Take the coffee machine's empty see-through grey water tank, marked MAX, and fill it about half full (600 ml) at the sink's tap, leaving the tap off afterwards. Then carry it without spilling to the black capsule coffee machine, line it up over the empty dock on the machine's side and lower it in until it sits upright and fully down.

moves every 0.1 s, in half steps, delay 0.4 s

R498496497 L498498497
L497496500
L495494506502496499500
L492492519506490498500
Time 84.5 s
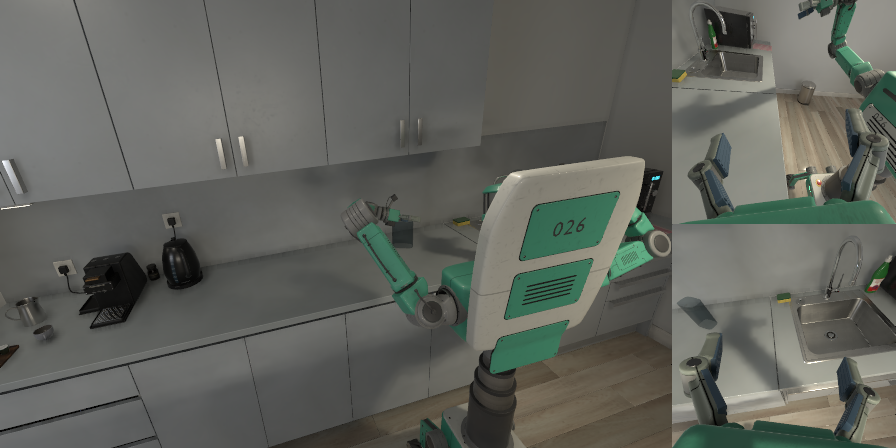C522 R726617598485548587597525503116e786652526 L579636589595531510521465409116e513596502

L484488535509482495500
L475482550511474494500
L466476564512468493500
L453470577515460493500e483514501
L438466586517452492500e477518500
L419464591517446492500e476518498
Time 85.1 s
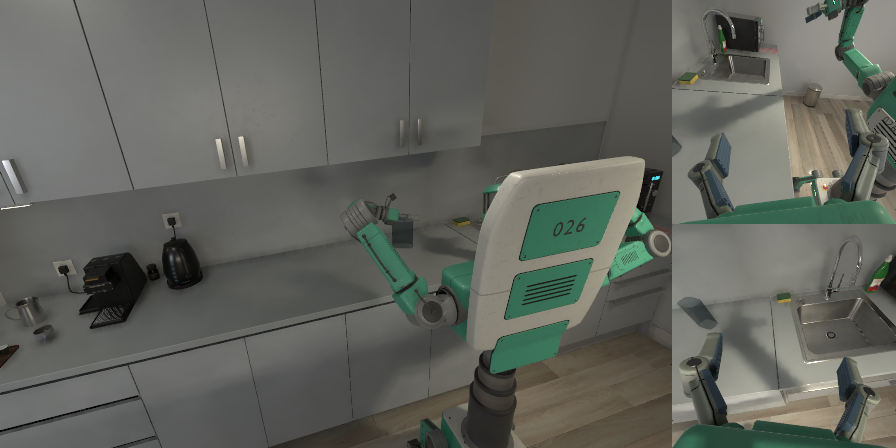C522 R726617598485548587597525503116e786652526 L577635594594528519528468410116e512597502

L400464596514440492500e477518500
L379466595511434491500
L358470591508430491500
L338476578505426491500
L321486563499424493500
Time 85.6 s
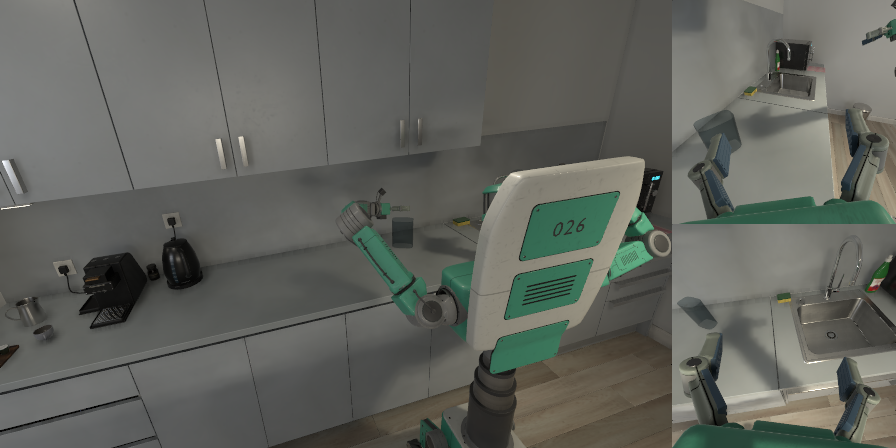C522 R726617598485548587597525503116e786652526 L562628616580518557559476423116e507601502

L309500545494422492500
L303514524487422490500
L302530502480424488500e468532495
L306540482477426487500
L317554460472430487500e471532495
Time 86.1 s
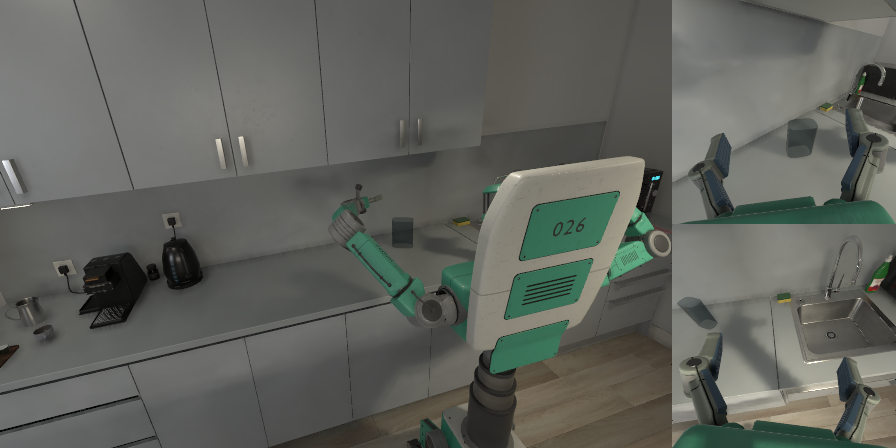C522 R725617598485548587597525503116e786652526 L523623636533512594592473471116e500606501

L332562443468434485500e476526496
L353568429464440483500e479524496
L376570419464446483500e482524496
L395572414464452483500e484522495
L414568412464460480500e485520497
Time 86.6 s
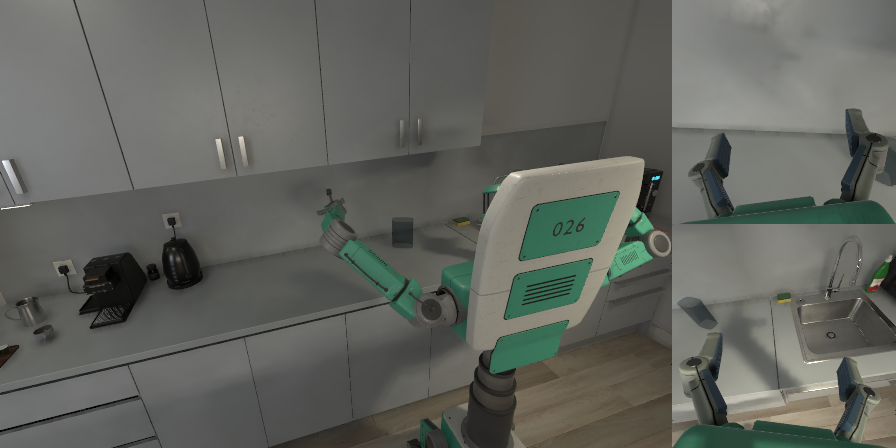C522 R725617598485548587597525503116e786652526 L475633633475530592586464535116e493613498

L434560415467466480500e486518498
L450554420468470482500e489518499
L466544430472476484500e491514502
L476534443476482486500e494512502
L484524454483486488500
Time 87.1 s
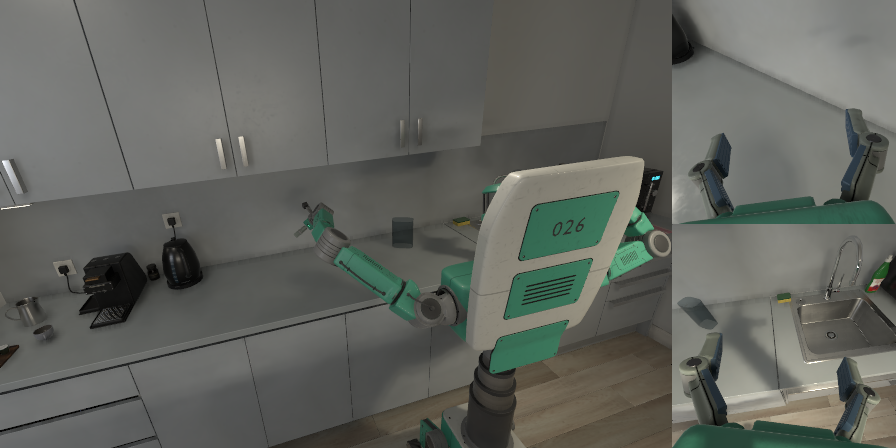C522 R725616598485548587597525503116e786652526 L448651613450561561557470576116e488619495

L491516466488490491500
L494508479492494496500
hold
L500498497
hold
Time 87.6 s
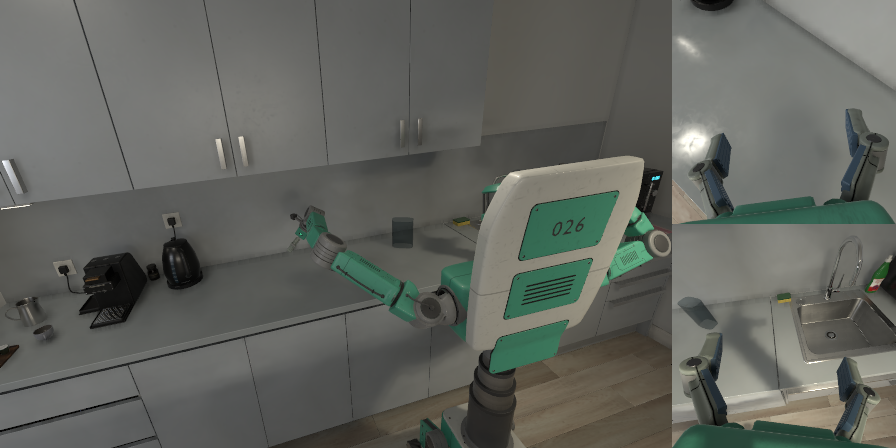C522 R725616598485548587597525503116e786652526 L440661598450578539540481590116e485621494

hold
hold
hold
L500494497
L501494494
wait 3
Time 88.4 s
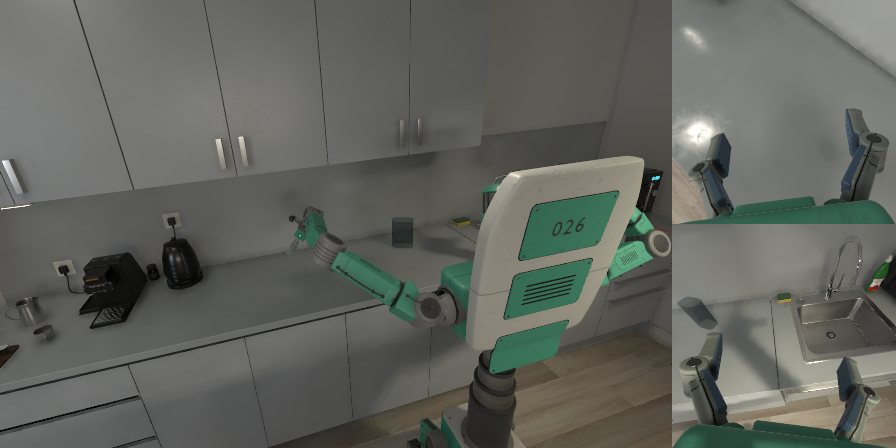C522 R725616598485548587597525503116e786652526 L440662597450579536538483591116e486621494

hold
B501496500
B502491500
B504483501
L508492501 B505477501
B507470501
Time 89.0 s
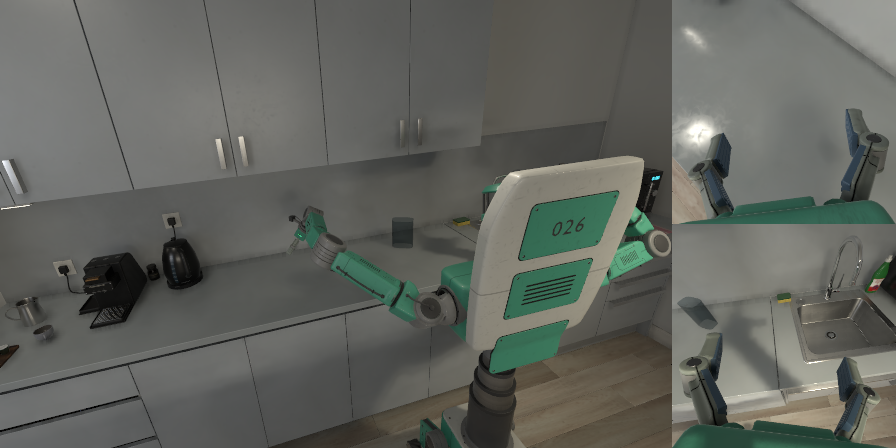C522 R725616598485548587597525503116e786652526 L440662597450579536538483591116e486621494

B508464501
B510458501
B511454501
B513449501
B513444502
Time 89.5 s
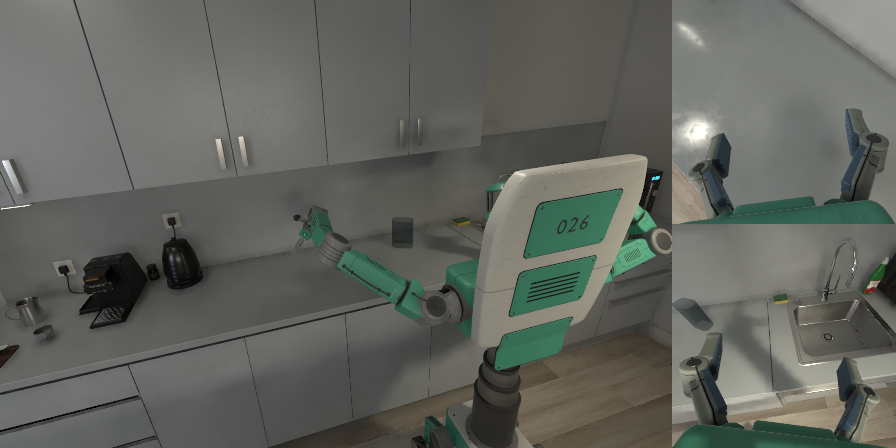C522 R734616603485548587597524504116e797653532 L449662601450579536538483591116e497621500

B514439502
B515435502
B516432502
B517429502
B517428502
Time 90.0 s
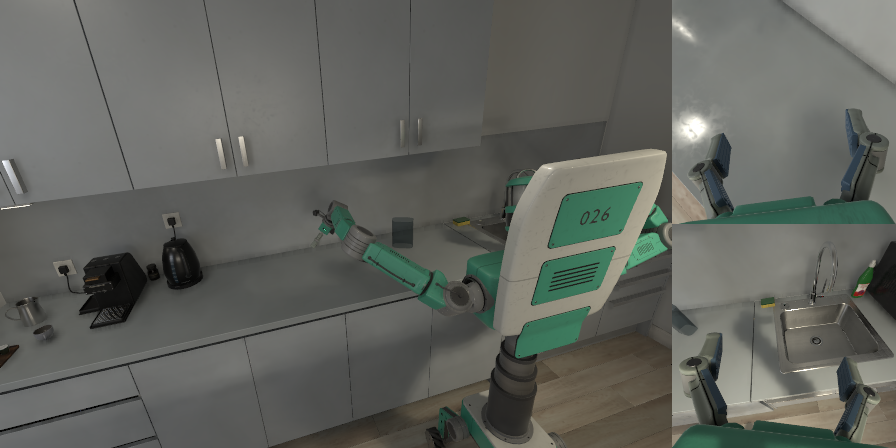C522 R757616616484548586597524504116e822653546 L472662612450579535537483591116e522621512

B518426502
B518425502
B518424502
B518424502
R503498498 B518425503
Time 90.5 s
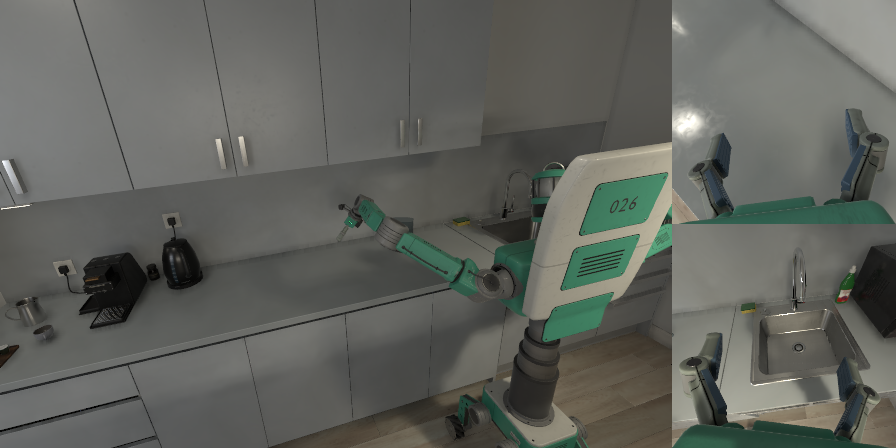C522 R789616634484548586597525505116e854652565 L504662628450579535537483591116e554621528

B517427503
B517429502
B516431501
B516434502
B515438502
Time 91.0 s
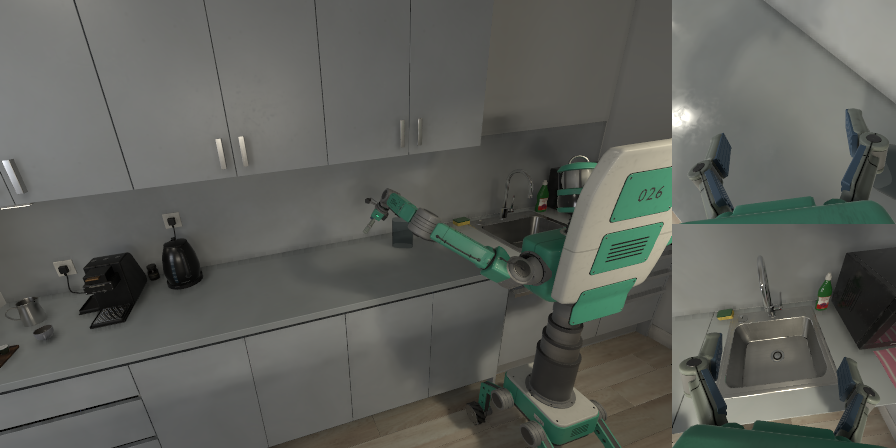C522 R823616654483548586597525506116e888652585 L538662646449579535536483592116e589621546

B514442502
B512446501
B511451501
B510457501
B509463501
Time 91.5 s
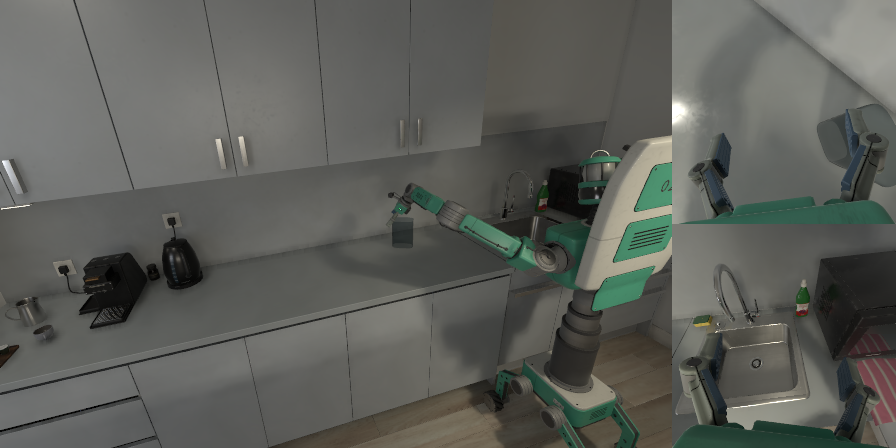C522 R853617672482548586597525506116e918652603 L568661662449579534535483592116e619621561

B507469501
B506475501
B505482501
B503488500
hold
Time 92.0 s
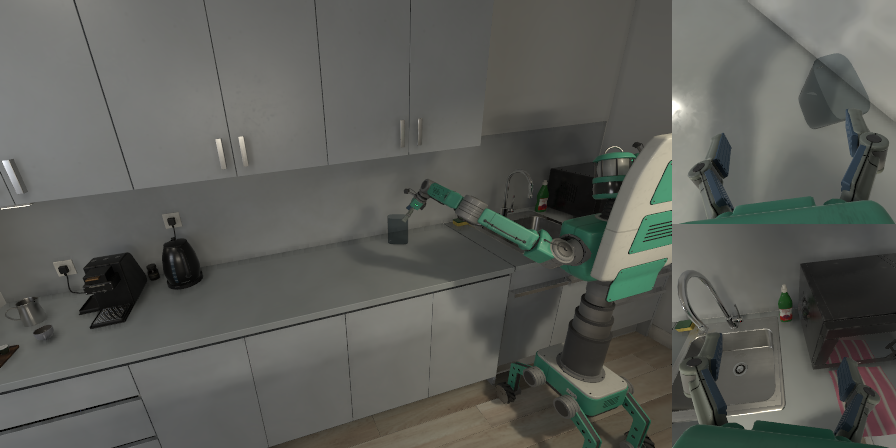C522 R873617683482548586597525507116e936652614 L588661672449579534535483592116e638621571

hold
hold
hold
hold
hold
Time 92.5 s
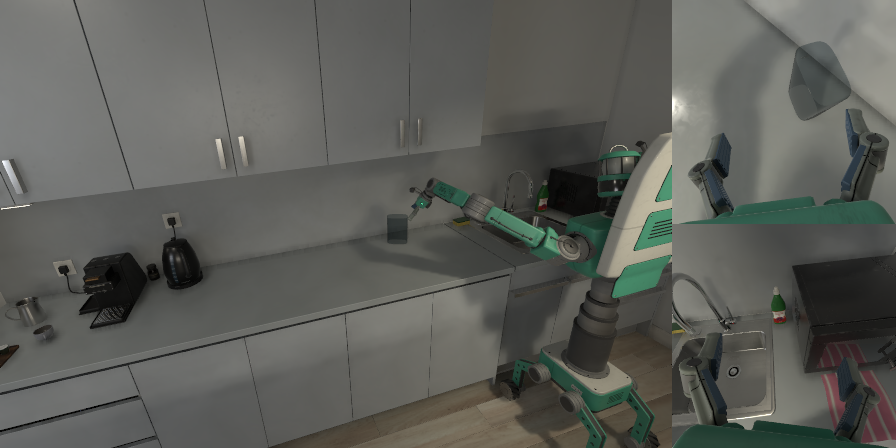C522 R879617687482548586597525507116e941652617 L594662675449579534535483592116e642621574

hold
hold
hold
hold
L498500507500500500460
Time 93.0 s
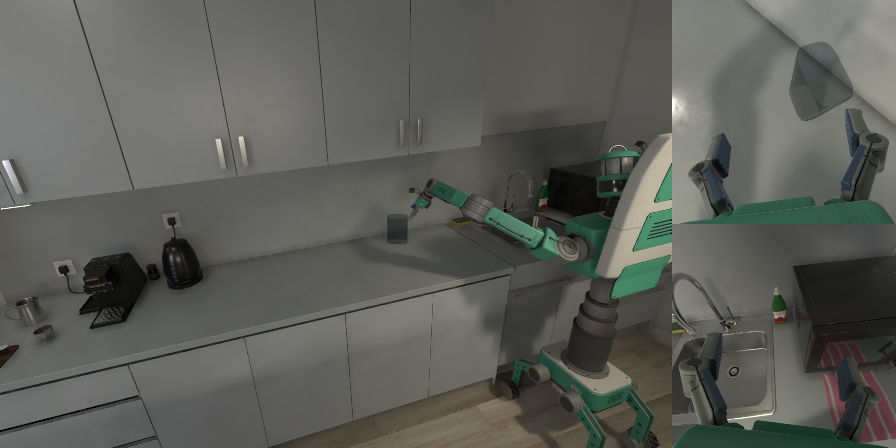C522 R879616687482548586597525507116e941652617 L593662675449579534535483592116e643621574

L495502519500498500460
L490506539500496500460
L485510555
L480516562500496500460
L477522558501496502460
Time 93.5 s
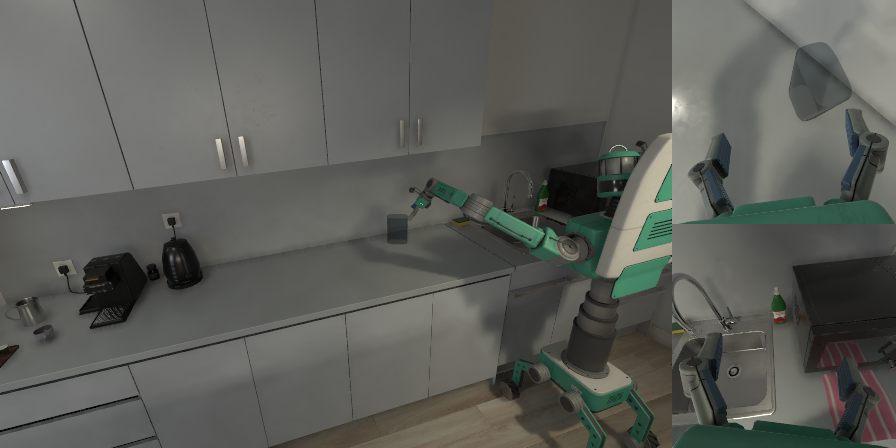C522 R879616686482548586597525507116e941652617 L593662677449579534534483592116e643622577

L477534546503496500469
L478544530503498500480
L474552515
L474556505501500502492
L474552502
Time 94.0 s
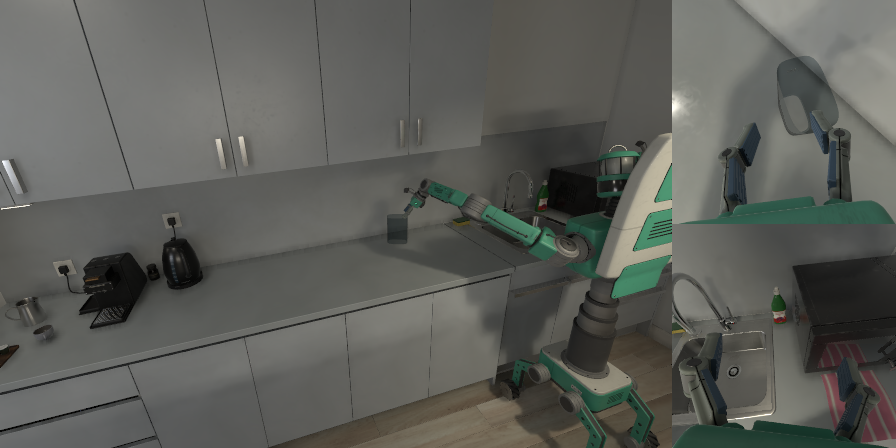C522 R879617687482548586597525507116e941652617 L588668691448579532531483593045e650630596

L477542500500500500496
L484528499
L490516497
L495504496
hold
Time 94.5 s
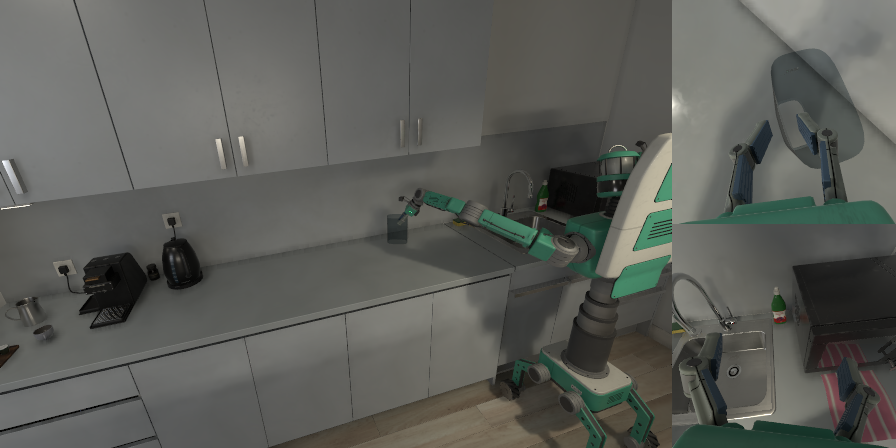C522 R879616687482548586597525507116e941652617 L581681694448579532531482593029e651640602

hold
L502498496500500500471
hold
hold
hold
hold
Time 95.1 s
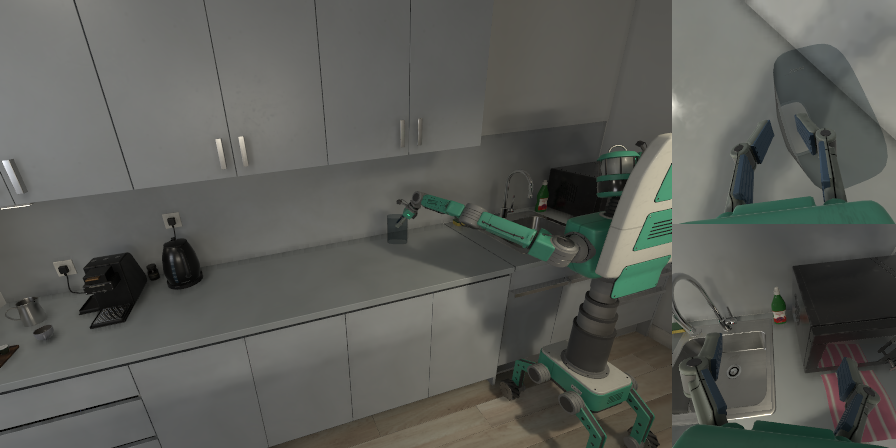C522 R879616687482548586597525507116e941652617 L580684694448579532531482593029e651642604

hold
hold
hold
hold
hold
hold
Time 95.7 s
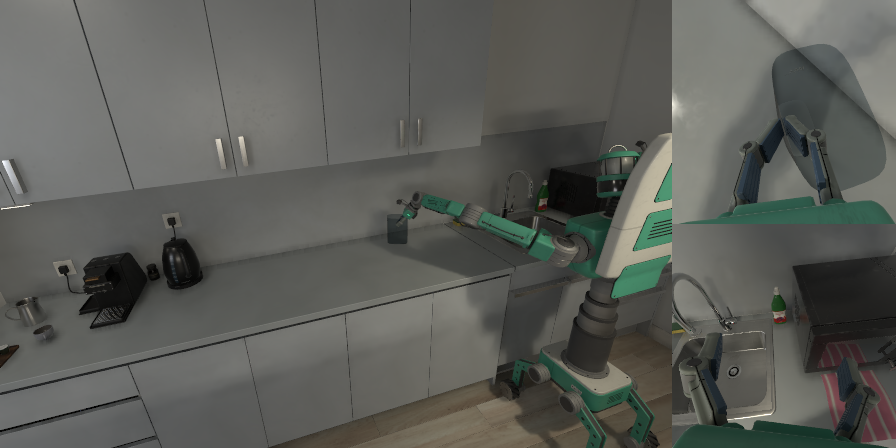C522 R879617687482548586597525507116e941652617 L580684694448579532531483594004e651642604

hold
L505486494
L508474491
L517456486501502502500
L531446481501506502500
L553448474500514500500
L574458468502522499500
L591470464502528499500
L601476464500532497500
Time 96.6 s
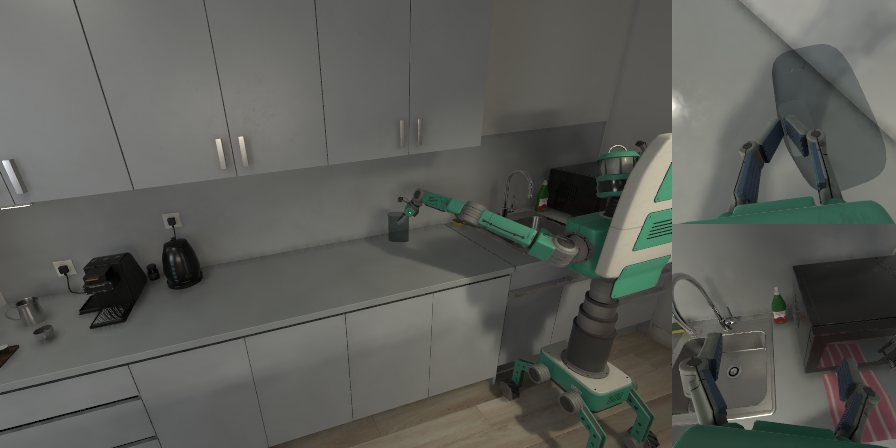C522 R879617687482548586597525507116e941652617 L583677693448579533533483593004e649636598

L604480464499532498500
L604480464499532498500
L600482465499532498500
L592482469499530498500
L570486476500522500500
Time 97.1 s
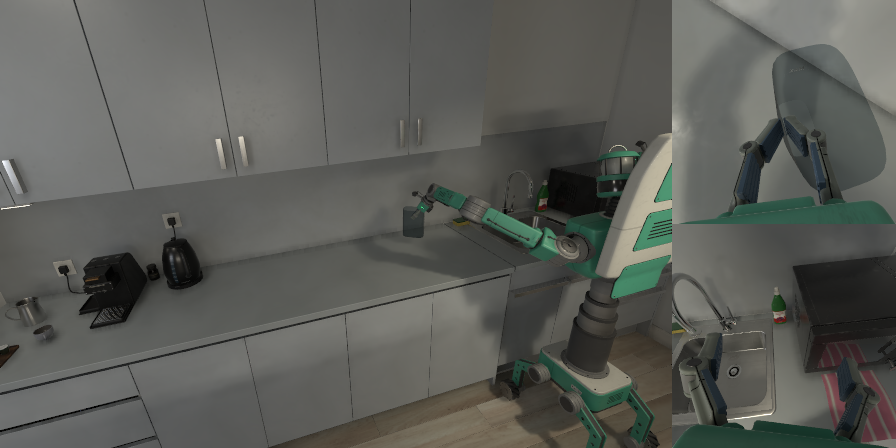C522 R879616687482548586597525507116e941652617 L606670685457579545554482583004e642624576

L546490484500514500500
L522494493499508498500
hold
hold
hold
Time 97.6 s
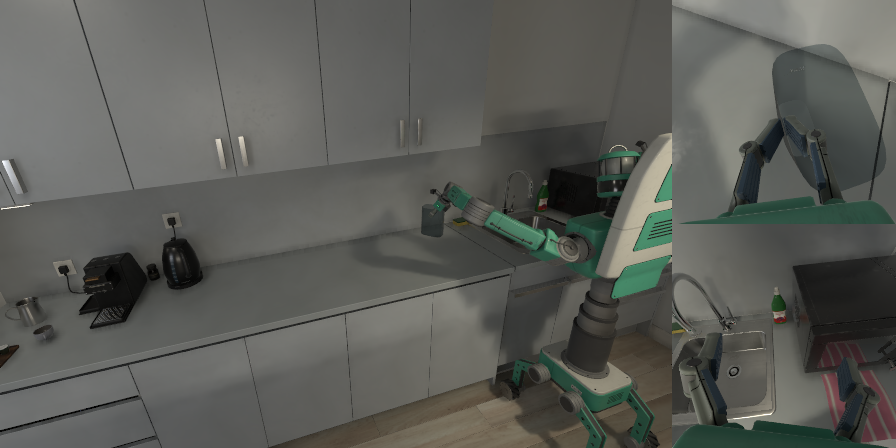C522 R879616687482548586597525507116e941652617 L626667678467579552570483569004e639622565

L500496497
hold
R494500502500498500500 L509498498503502500500
R486506511499496498500 L523498500503506500500
R470518526499492496492 L549498505500512500500
R450530544501488494500 L577498511500520500500
R437540556499486493485 L599500514500524500500
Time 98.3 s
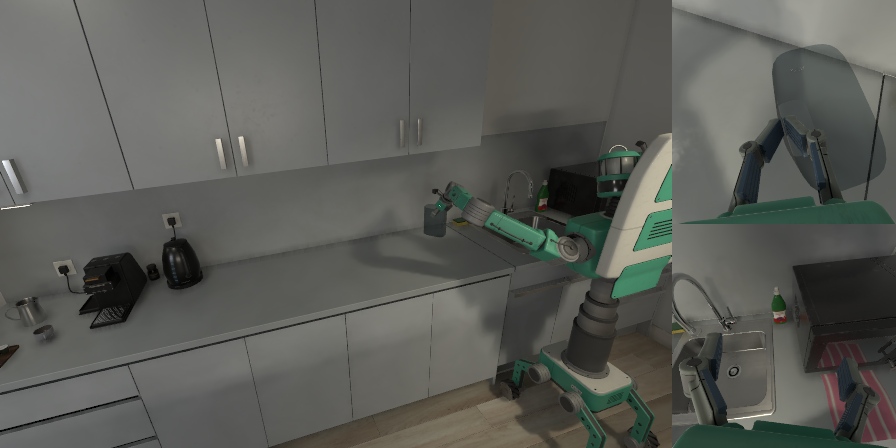C522 R878617687481548586597525507116e941652617 L627667678469579553571483568004e639622565

R431544564497484492500 L609502514500528500500
R426544565498482491479 L614500516502528499500
R425546566499480493500 L614502516502530499500
R425546566499480493493 L615502514499530498500
R426544568499482493500 L615502514499530498500
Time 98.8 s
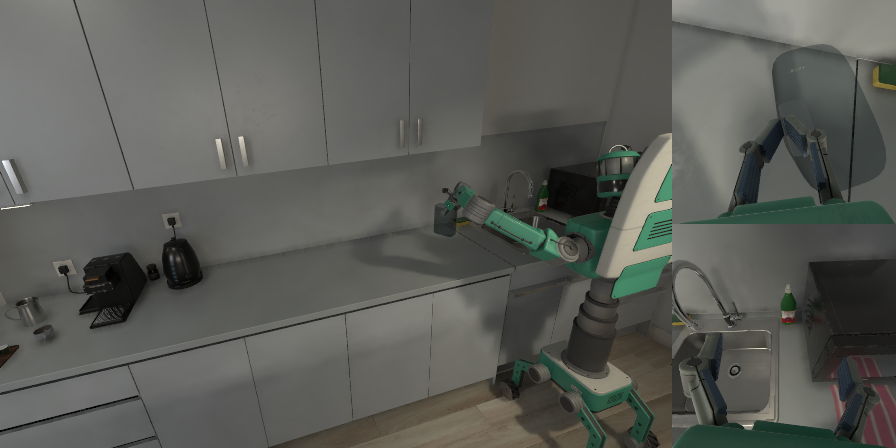C522 R866625699476550583597520516104e939648622 L647667682478579557582483555004e641619567

R425544566499482493493 L615500514502528499500
R425546566499480493500 L615500514502528499500
R425544566499480493493 L612500514502528499500
R425546566498482491500 L615500514500530500500
R424544565498482491493e441486564 L614502513500530500500
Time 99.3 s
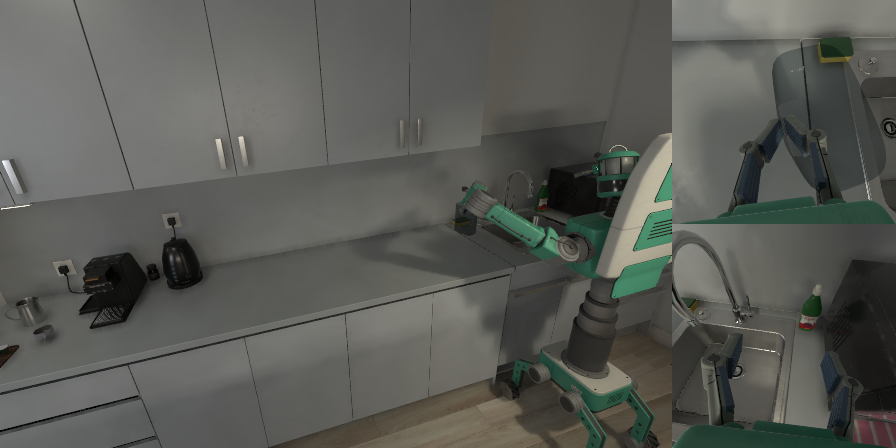C522 R846637717466554577594514532082e931640633 L676669686493579561593483532004e647615576

R424544565499482493500 L612502514502530499500
R425544566499482493493 L612500514500530497500
R423544567499482493500 L612502514500528497500
R423544567501480492493 L612500514502528499500
R425544566499480493500 L612500514502528499500
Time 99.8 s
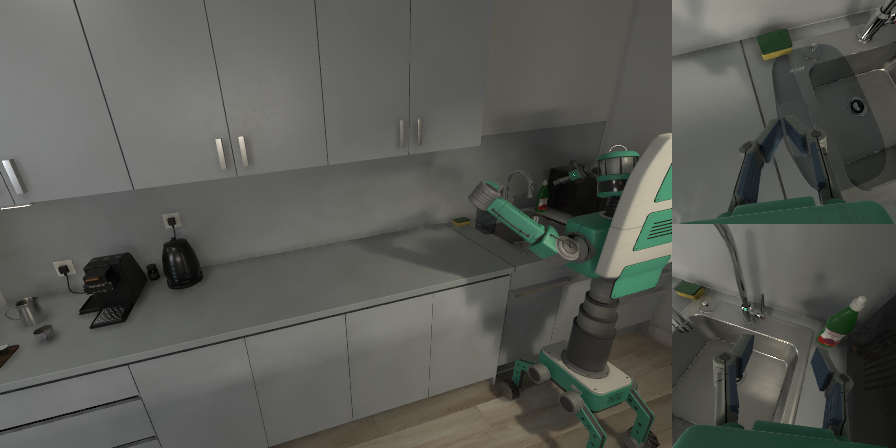C522 R827650734458558570588508547068e917636647 L706670691508579561598484508004e655612587

R427542562499482493494 L614500513502530499500
R428538561499484493500 L612500514502530499500
R440532550499486493500 L611502512500528500500
R456522534501490494500 L611502512500528500500
R476508518502494499500 L604506513502526499500
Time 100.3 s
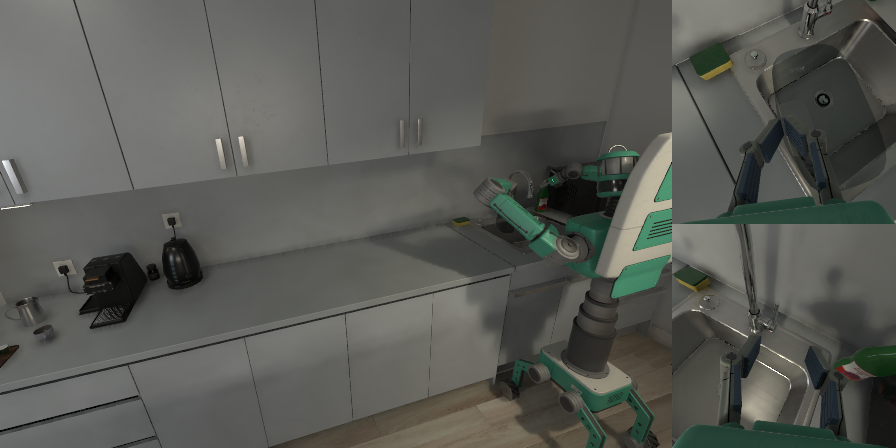C522 R808663752451562561580503560049e898636662 L735671696524579557597483483004e667613601

R489500506 L590514518502522499500
R496496498500500500497 L567528524502516499500
R498496497 L542542531502510499500
R498494497502500499500 L521544527
L509534521
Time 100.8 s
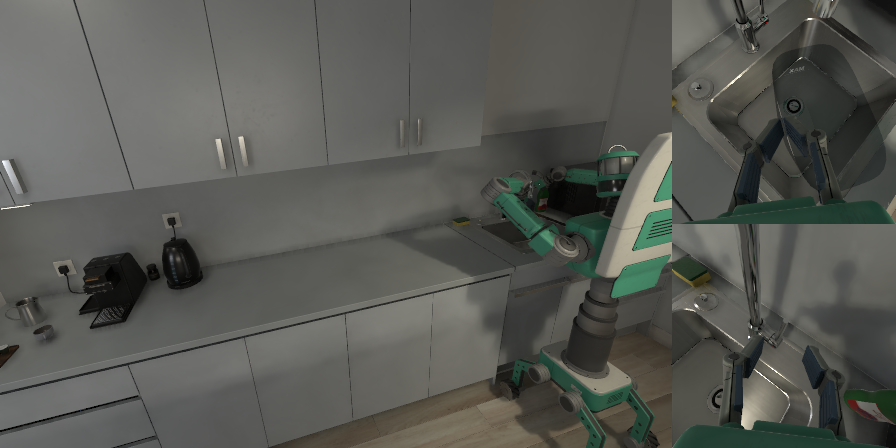C522 R799669760449564557575500567049e886639668 L762673701536579549590483461004e682618615

L503518510
hold
R499496496
hold
L498496497
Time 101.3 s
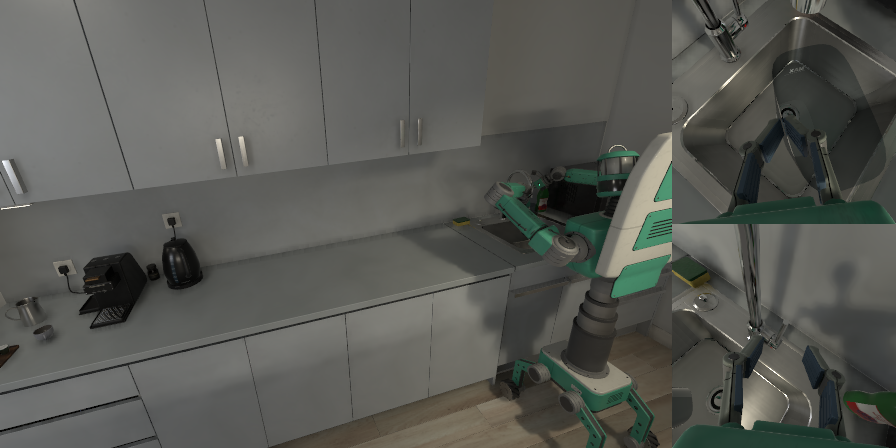C522 R798668760449564557575500567049e885639668 L769683707538579548589483457004e688625622

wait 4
R498494494 L498496497
R498492494 L496494498
hold
hold
hold
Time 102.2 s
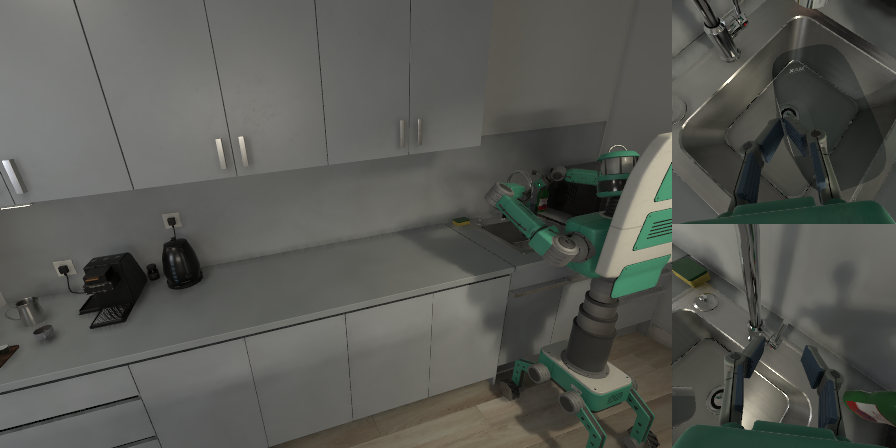C522 R799668760449564557575500567045e886639668 L769684708538579548589483457004e688625622

R494504502 L500498500
R487514510500500500494 L504500505
R477530523 L507502512499500498500
R470540533500500500489 L510504520
R467544536 L512506526
R470540533500500500497 L515506529500500500500
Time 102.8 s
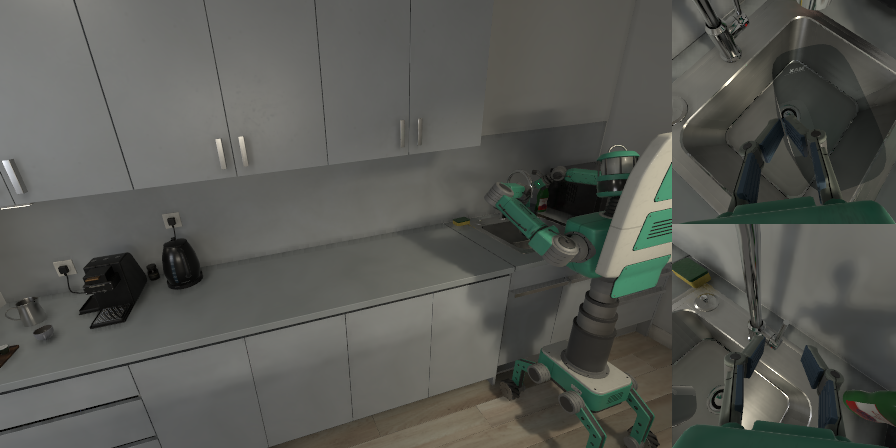C522 R798669761449564557575500567045e884639669 L769683708538579548589483457004e689626623

R475532527 L514504527
R478522520501502502500 L513504523
R483514514 L508502517
R489506506 L506500508500500500500
R496502501 L501496502
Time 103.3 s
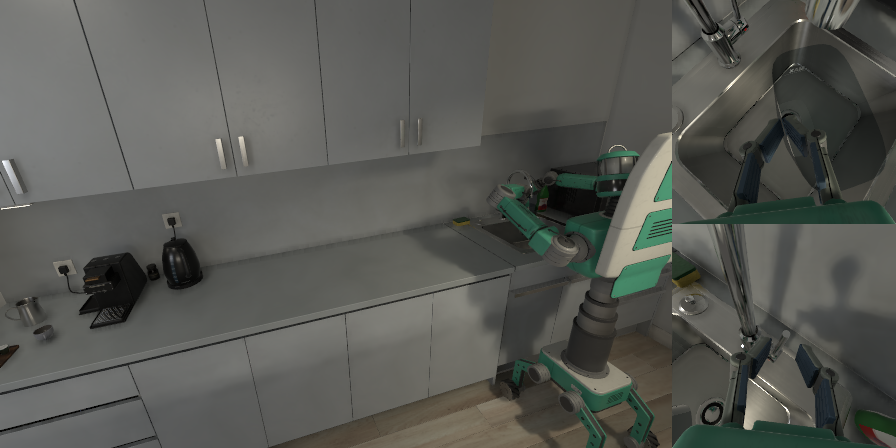C522 R791679769449565557574500567032e872646673 L772686715539579547589483457004e695631627

hold
hold
R499494496500500500468
hold
hold
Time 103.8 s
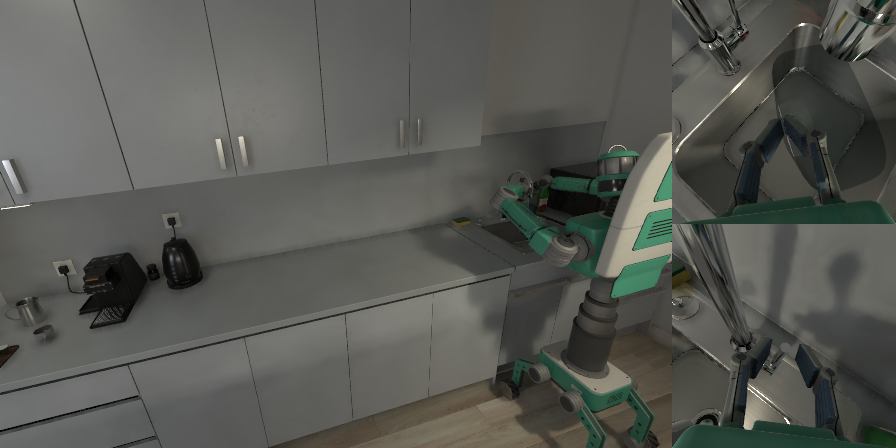C522 R788683773449564557575501566032e868648674 L774687719538580547589483457004e698633629

hold
hold
R504496499502500499500
hold
hold
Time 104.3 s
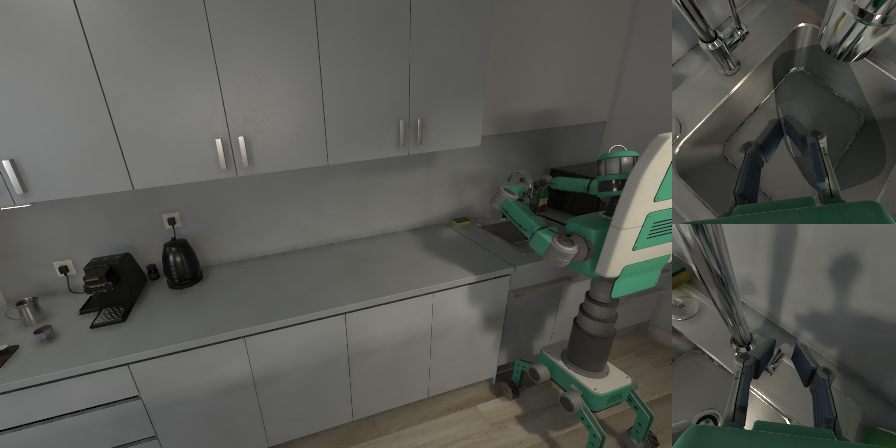C522 R787683772449564557575501566012e868648674 L774687719538579547589483457004e698633629

R505496491508502497500
R505498481512502493500
R510500467520504490500
R511506456523504487500
R513512452526506488500e534482489
R512516453523506487500e531498491
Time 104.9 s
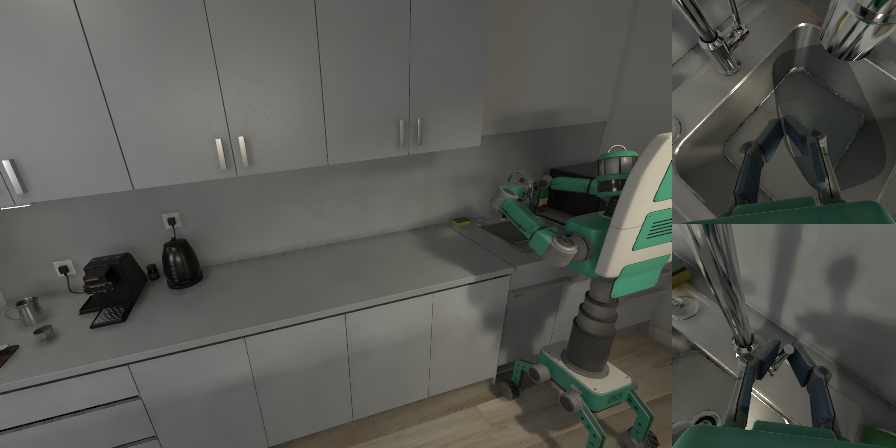C522 R788683772450562560575497566013e871647674 L774687719538579547589483457004e698633629

R510518461518506491500e520508497
R508514471512504493500e510508500
R505508481e503506500
R504504489502502499500e497506502
Re496502501
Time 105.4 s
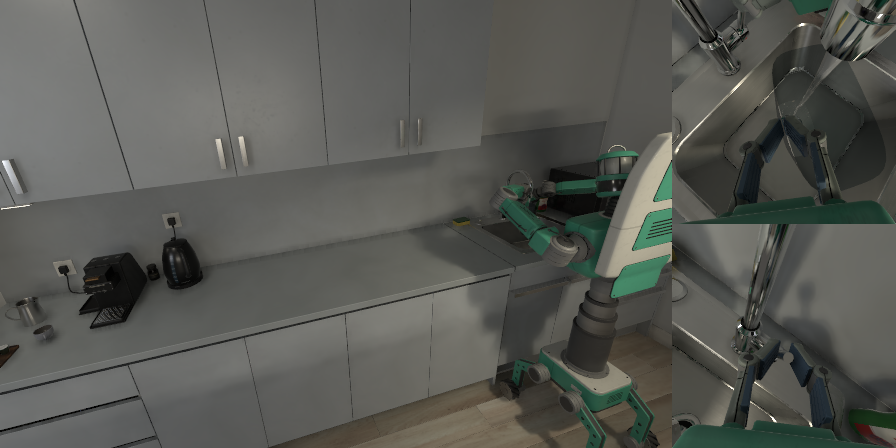C522 R790686762459552575577476559013e879642671 L774687719538579547589483457004e698633629

hold
hold
hold
hold
hold
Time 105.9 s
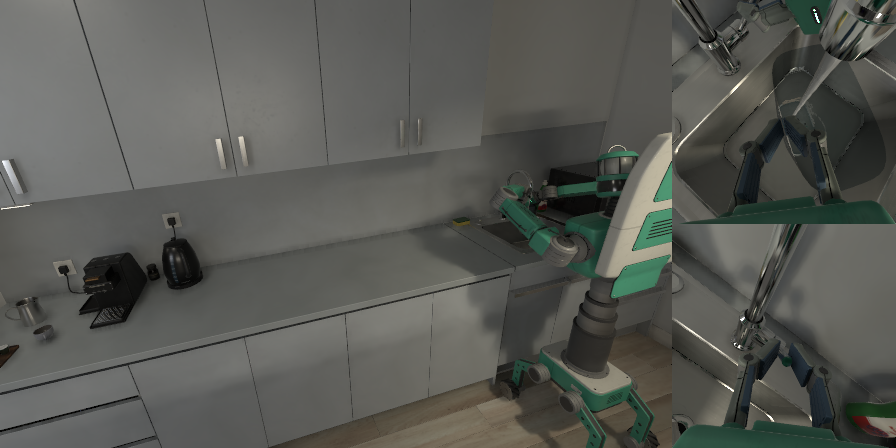C522 R790687761460550577578473557012e880643671 L774687719538580547589483457004e698633629

hold
hold
hold
hold
hold
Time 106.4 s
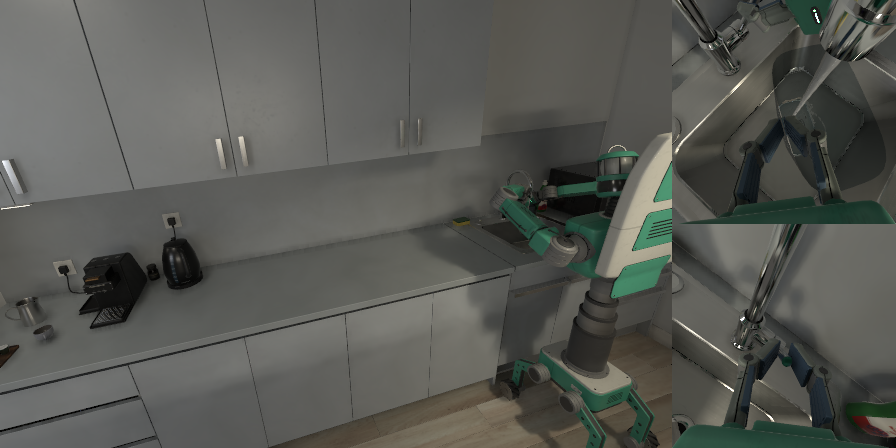C522 R790687761460550577578473557012e880642671 L774687719538579547589483457004e698633629

hold
hold
hold
hold
hold
